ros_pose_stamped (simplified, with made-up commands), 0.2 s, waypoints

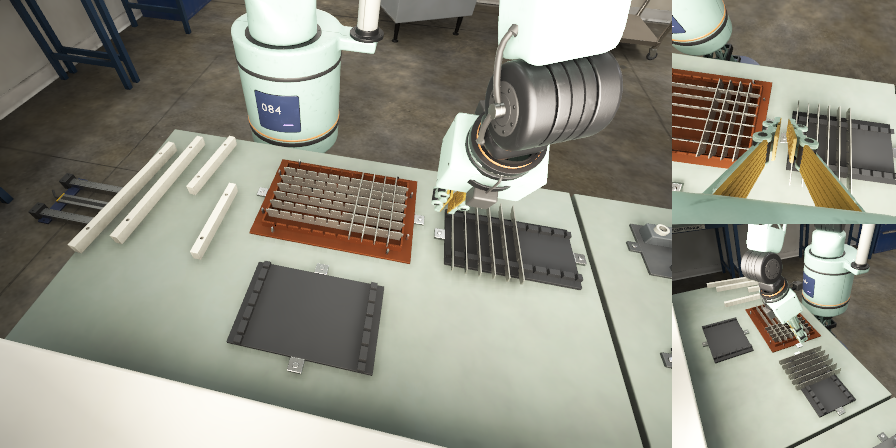R 439 448 93, -42 -2 -91, -1 100 -2, 13. Camera 909 311 581, -60 -10 -79, -20 98 3
pose: {position: {x: 0.4387, y: 0.4476, z: 0.0932}, orientation: {x: 0.001, y: -0.977, z: 0.010, w: 0.215}}
gripper: {position: 0.0130}

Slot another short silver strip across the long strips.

pose: {position: {x: 0.4476, y: 0.5472, z: 0.0917}, orientation: {x: 0.001, y: -0.977, z: 0.002, w: 0.215}}
